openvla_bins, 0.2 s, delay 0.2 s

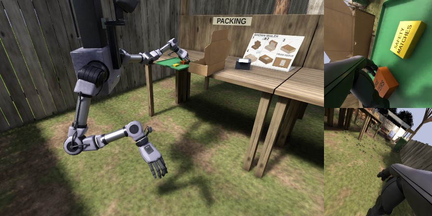R -29 293 891, 10 87 48, 69 28 -66, 96, tips 15 -12 123, 26 105 124, 5 106 125, -16 106 122, -40 102 103. L 235 -472 1796, 45 41 80, -66 -45 60, 71, tips 14 -4 124, 24 -90 125, 5 -90 126, -11 -40 66, -27 -38 59. Base. Camera 1332, -3 -88 -48

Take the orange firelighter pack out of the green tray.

128 128 128 128 128 128 255 128 128 128 128 128 128 128 128 128 128 128 128 128 128 128 129 128 128 128 128 128 190 128 128 128 128 128 128 128 128 128 128 128 128 128 128 128 128 128 128
